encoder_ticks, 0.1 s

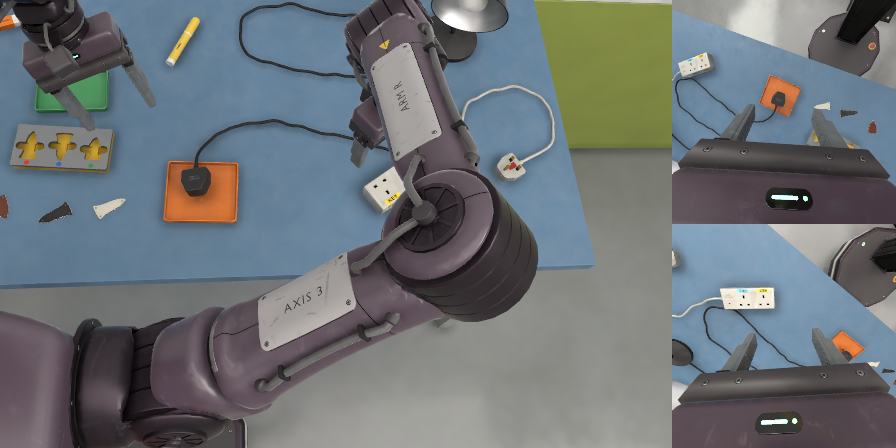R joints -14 132 -3 99 -62 37 73, 428 -487 247, 0 0 -100, -63 78 0, 76. L joints 134 0 -125 84 -27 60 -146, 450 -121 305, -23 -30 -93, -28 93 -23, 78. Torso joints 773. Camera 15 -307 999, 35 -13 -93, -7 -99 11
1893,3548,2009,3170,1342,2468,2883,76,3578,2044,620,3003,1736,2726,385,78,773

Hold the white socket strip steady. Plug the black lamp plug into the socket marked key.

1817,3593,1972,3062,1415,2531,2596,76,3457,2098,670,2967,1758,2716,455,78,773
